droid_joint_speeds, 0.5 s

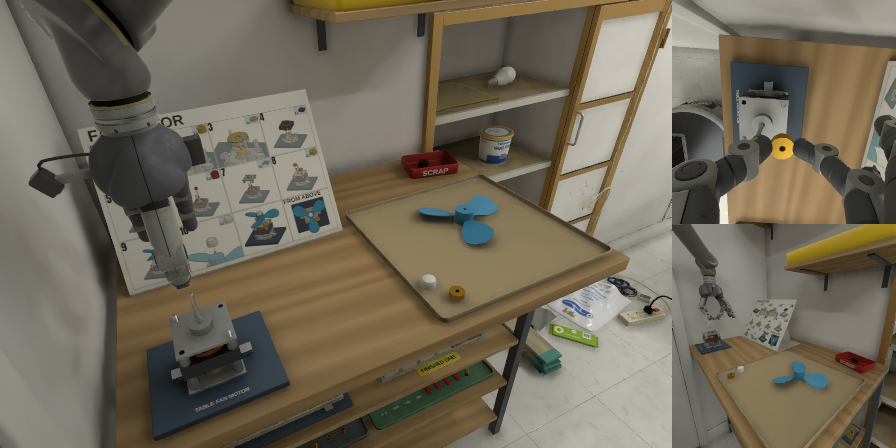R joints -42 63 3 59 -22 69 25, 577 497 178, -1 0 -100, 100 2 -1, 20, tips 0 -24 175, 30 98 175, 0 19 178, -30 95 176. Torso joints 904. Base. Camera 117 463 488, 78 -32 -55, -41 -91 -5

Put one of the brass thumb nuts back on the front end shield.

[-0.05, 0.24, 0.00, -0.24, -0.01, 0.00, -0.01, 0.97, 0.000, 0.000, 0.000, 0.000, 0.000, 0.000, 0.000, 0.000, 0.000, 0.000, 0.000, 0.000, 0.000, 0.000, 0.000, 0.000]
